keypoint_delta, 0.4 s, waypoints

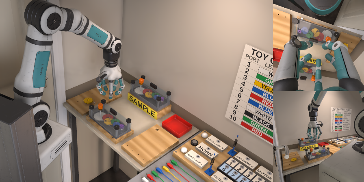R -62 930 1306, 0 100 0, -11 0 99, 51, tips 0 -39 147, 29 -9 147, 18 25 147, -18 25 147, -29 -9 147. Base. Camera 1928, 4 58 82, 100 -7 0

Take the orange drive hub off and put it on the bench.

R486511505487499523514500474t500511498i490503498m494492497r506492497l510503497
